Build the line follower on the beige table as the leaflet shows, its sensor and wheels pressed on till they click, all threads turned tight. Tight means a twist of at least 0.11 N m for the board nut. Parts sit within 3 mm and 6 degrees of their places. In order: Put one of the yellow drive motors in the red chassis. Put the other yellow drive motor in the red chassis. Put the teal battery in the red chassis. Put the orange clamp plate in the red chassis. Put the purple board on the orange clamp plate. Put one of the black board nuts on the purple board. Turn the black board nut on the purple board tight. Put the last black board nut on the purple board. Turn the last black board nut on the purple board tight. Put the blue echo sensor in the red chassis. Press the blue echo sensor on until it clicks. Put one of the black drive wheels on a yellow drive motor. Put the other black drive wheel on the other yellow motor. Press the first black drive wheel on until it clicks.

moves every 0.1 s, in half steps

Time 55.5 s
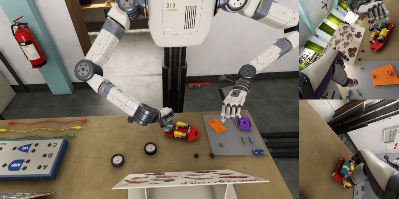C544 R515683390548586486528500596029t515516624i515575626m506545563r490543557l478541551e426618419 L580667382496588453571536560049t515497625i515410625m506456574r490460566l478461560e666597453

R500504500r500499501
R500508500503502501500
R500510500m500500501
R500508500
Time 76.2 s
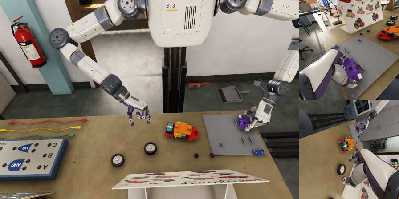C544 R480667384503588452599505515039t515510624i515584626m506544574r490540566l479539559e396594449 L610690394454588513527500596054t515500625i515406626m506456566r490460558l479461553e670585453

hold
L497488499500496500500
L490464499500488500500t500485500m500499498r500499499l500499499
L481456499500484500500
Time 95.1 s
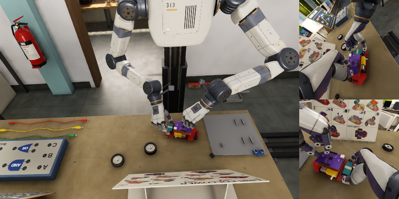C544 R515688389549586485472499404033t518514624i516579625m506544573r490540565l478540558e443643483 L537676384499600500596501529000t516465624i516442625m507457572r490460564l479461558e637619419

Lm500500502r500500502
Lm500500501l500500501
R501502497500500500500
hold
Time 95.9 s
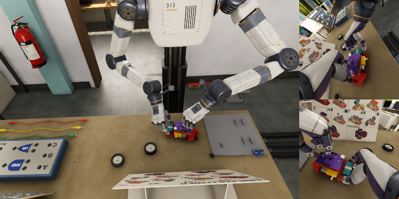C544 R515687389549586485472499404034t517513624i515580625m506544573r490540565l478540558e443643483 L538676384499600500596501530004t515467624i515440626m507456575r490460566l479461560e637619419

L518474476501478497500t500509500i500491500
L531488457502464495500
L538518446502458495500
L531542457503468496500
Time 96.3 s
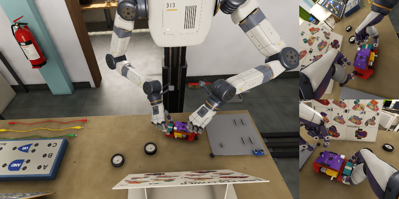C544 R515687389550586485472499404034t517513624i515580625m506544573r490540565l478540558e443643483 L544675375502600501586498551017t515475624i516431626m507456575r490460566l479461560e638619421

L516546479502484499500
L504532495500494500500
hold
hold
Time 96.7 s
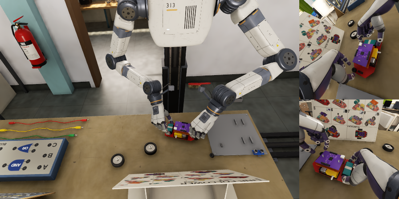C544 R515687389549586485472499404034t517513624i515580625m506544573r490540565l478540558e443643483 L545680374502600502583498555017t515476624i516431626m507456575r490460566l479461560e637621423

hold
hold
hold
L498502501
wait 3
L500508500
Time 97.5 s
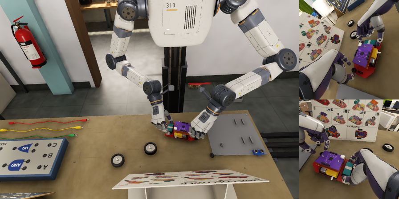C544 R515687389550586485472499404034t517513624i515580625m506544573r490540565l478540558e443643483 L545681374502600502583498555017t515476624i516431626m507456575r490460566l479461560e637621423

L500516500
L500522500
L500522500501500497500
L500518500
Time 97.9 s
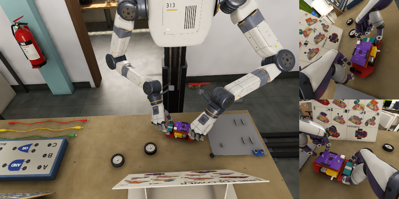C544 R515687389549586485472499404034t517513624i515580625m506544573r490540565l478540558e443643483 L545685374503600502583497555017t515476624i516431626m507456575r490460566l479461560e636622424

L500514500
L502510499
L500508500
hold
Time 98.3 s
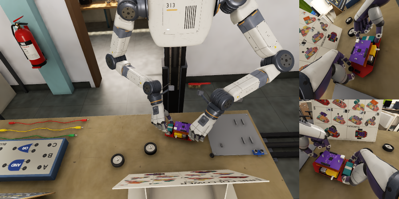C544 R515687389549586485472499404034t517513624i515580625m506544573r490540565l478540558e443643483 L545686374503600502583496555017t515476624i516431626m507456575r490460566l479461560e636623424

hold
L499500498
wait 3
L501502497
L501502497501500502500
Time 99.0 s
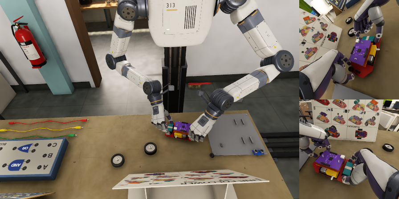C544 R515687389550586485472499404034t517513624i515580625m506544573r490540565l478540558e443643483 L545687374503600502583496555017t515476624i516431626m507456575r490460566l479461560e636623424

hold
hold
hold
R500506500 L501500497t500494500i500505500
R500510500 L501500497497500499500
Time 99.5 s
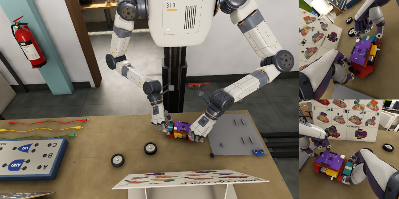C544 R515687389550585485472499404034t517513624i515580625m506544573r490540565l478540558e443643483 L545687374502600502583497555014t515473624i516433626m507456575r490460566l479461560e636623424

R498512501 Li500506500
R498514501 L500500500i500503500
R500518500 Lt500496499i500505499m500500499r500500499l500500499
R500520500i499500500 Lt500498500i500502500r500499500
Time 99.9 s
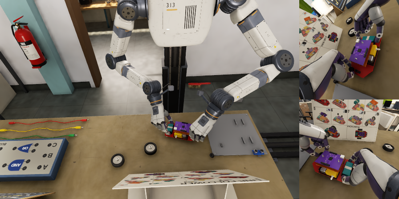C544 R515687389550585484472499404034t517513624i516580625m506544573r490540565l478540558e443643483 L545686374503600501583497555007t515469624i516438626m507456575r490460566l479461560e636623424

Lt500497499i500505499
Lt500493498i501509497m500500497r500500498l500500498
Lr500500497l501500497
Lt501493498i501507498m500500497
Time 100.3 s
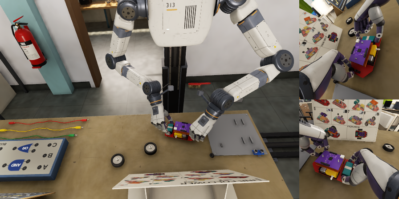C544 R515688389550585484472499404034t518513624i516580625m506544573r490540565l478540558e443643483 L545686374503600501583497555005t515469624i516441625m507456572r490460564l479461557e636623424

Lt501491498i501507498m500500497r500500497l501499497
Lm500500497r500500497
Lt501491498i501508498m500500497l500500498
Lm500500497r500500497l500500498
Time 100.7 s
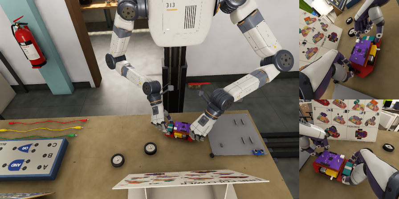C544 R515688389550585484472499404034t518513624i516580625m506544573r490540565l478540558e443643483 L545686374503600501583497555005t515468624i516440625m507456568r490460561l479460554e636623424

Lt501492498m500500497l500500498
Lt500497499i500503499m500500497r500499497l500499498
L503502496m500500499r500499499l500499500
Lm500500501r500499500
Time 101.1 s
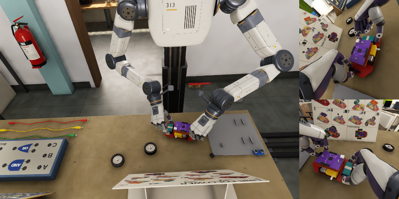C544 R515688389550585484472499404034t518513624i516580625m506544573r490540565l478540558e443643483 L545686374503600501583497555006t515469624i515440625m507456565r490459558l479459553e636623424

Lr500499502l500500502
hold
hold
L499482498
L497458499502502499500
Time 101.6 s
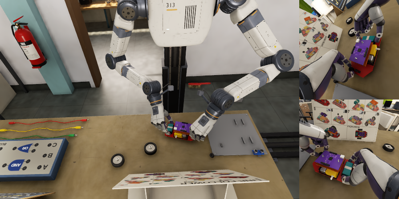C544 R515688389550585484472499404034t518513624i516580625m506544573r490540565l478540558e443643483 L545686374503600501583497555006t515468624i515439625m507456567r490458560l478460554e636623424

L491434508501508502500m500500501r500501500
L483428519501516502500
L470438533501524502500
L462462542500526500500t501495499i501505499
